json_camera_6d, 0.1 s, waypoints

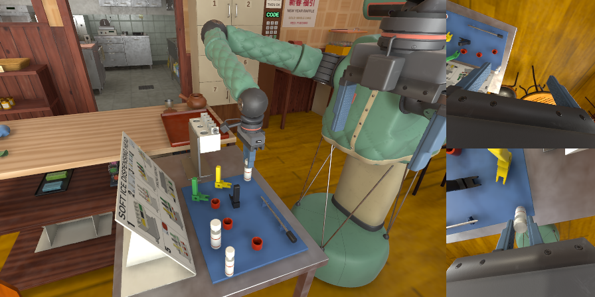R 86 45 793, -1 86 50, -33 -48 81, 24. L 214 -14 331, -1 86 50, 42 46 -78, 110. Base. Camera 519, 1 -87 -50
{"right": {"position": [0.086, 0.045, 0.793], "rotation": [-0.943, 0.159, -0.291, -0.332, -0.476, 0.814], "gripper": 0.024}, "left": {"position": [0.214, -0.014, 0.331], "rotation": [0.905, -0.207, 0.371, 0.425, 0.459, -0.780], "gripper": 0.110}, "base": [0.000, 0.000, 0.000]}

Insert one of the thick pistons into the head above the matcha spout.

{"right": {"position": [0.087, 0.014, 0.786], "rotation": [-0.939, 0.160, -0.303, -0.342, -0.474, 0.811], "gripper": 0.000}, "left": {"position": [0.214, -0.014, 0.331], "rotation": [0.905, -0.206, 0.372, 0.425, 0.458, -0.781], "gripper": 0.110}, "base": [-0.001, 0.000, 0.000]}
